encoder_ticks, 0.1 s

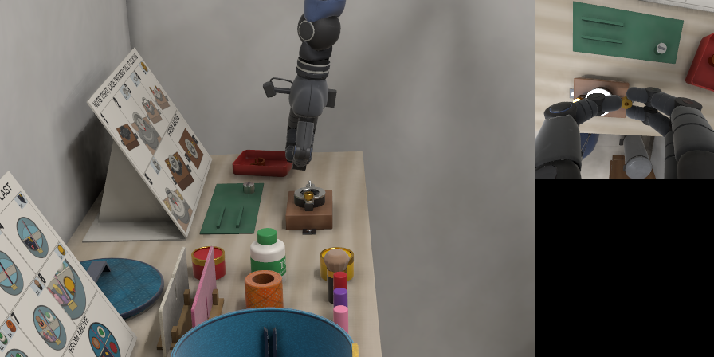R joints 120 52 -125 113 -70 2 -132, 749 -368 891, 18 -4 -98, 16 -99 6, 5, tips 0 -16 158, 15 12 160, -15 13 160. Torso joints 586. Base. Camera 496 1182 1459, 19 -92 -36, -98 -18 -5
3410,2638,630,3331,1256,2072,551,5,0,-16,158,15,12,160,-15,13,160,586,0,0,2048

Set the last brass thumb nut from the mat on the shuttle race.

3409,2617,610,3312,1249,2153,290,2,0,-14,158,15,10,159,-15,11,159,586,0,0,2048
